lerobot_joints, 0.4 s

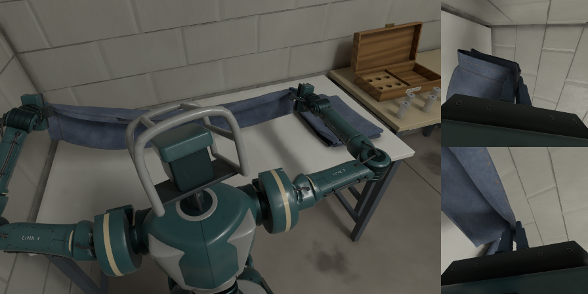R joints 121 88 -118 93 -88 15 -79, 583 -514 1027, 98 9 -20, 21 -18 96, 8. L joints 134 77 -100 101 70 -59 113, 549 440 1186, 93 9 -35, 36 -16 92, 7. Torso joints 269. Base. Camera -371 0 1673, 73 -13 -67, -24 -97 -7
{"right_j1.pos": 121.4, "right_j2.pos": 87.9, "right_j3.pos": -118.1, "right_j4.pos": 93.2, "right_j5.pos": -88.4, "right_j6.pos": 14.6, "right_j7.pos": -78.9, "right_grip.pos": 7, "left_j1.pos": 134.0, "left_j2.pos": 76.6, "left_j3.pos": -100.3, "left_j4.pos": 101.0, "left_j5.pos": 70.5, "left_j6.pos": -59.4, "left_j7.pos": 112.9, "left_grip.pos": 7, "t1.pos": 268.8, "forward.pos": 0.0, "left.pos": 0.0, "turn_left.pos": 0.0}

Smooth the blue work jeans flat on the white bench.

{"right_j1.pos": 125.9, "right_j2.pos": 96.4, "right_j3.pos": -109.8, "right_j4.pos": 101.7, "right_j5.pos": -92.9, "right_j6.pos": 34.2, "right_j7.pos": -77.9, "right_grip.pos": 5, "left_j1.pos": 135.9, "left_j2.pos": 81.7, "left_j3.pos": -97.6, "left_j4.pos": 104.9, "left_j5.pos": 75.7, "left_j6.pos": -67.5, "left_j7.pos": 110.6, "left_grip.pos": 5, "t1.pos": 269.0, "forward.pos": 0.1, "left.pos": 0.0, "turn_left.pos": 0.0}
